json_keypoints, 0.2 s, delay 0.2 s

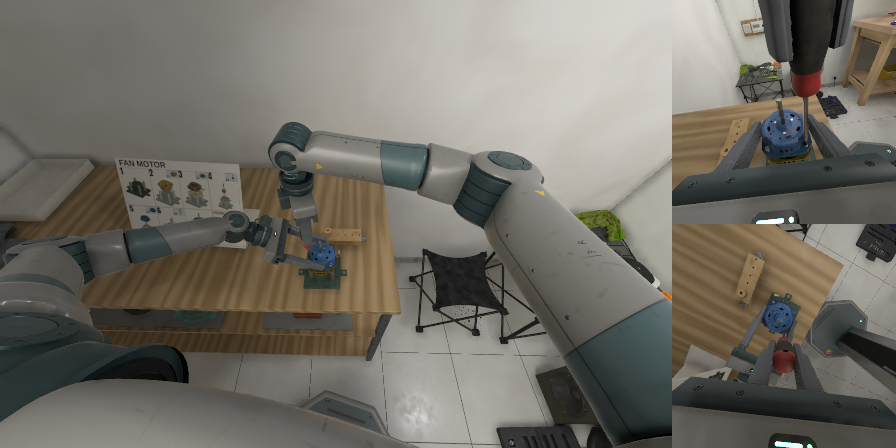R 493 210 1109, 1 0 -100, -85 -53 0, 31. L 531 188 973, 23 -85 -47, -97 -26 0, 83. Base. Head 16 51. Camera 129 25 1643, 61 18 -78, 28 -96 0
{"right": {"points": [491.9, 209.9, 1228.7, 514.2, 223.1, 1108.8, 470.9, 196.0, 1108.6]}, "left": {"points": [503.7, 290.8, 1029.0, 481.5, 175.2, 972.7, 580.5, 201.5, 972.9]}, "base": [0.0, 0.0, 0.000], "head": [0.283, 0.883]}

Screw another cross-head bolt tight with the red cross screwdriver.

{"right": {"points": [493.5, 211.3, 1233.6, 500.6, 217.2, 1113.5, 485.5, 204.0, 1113.6]}, "left": {"points": [503.6, 290.8, 1028.9, 486.3, 176.5, 972.5, 575.7, 200.3, 972.8]}, "head": [0.285, 0.883]}
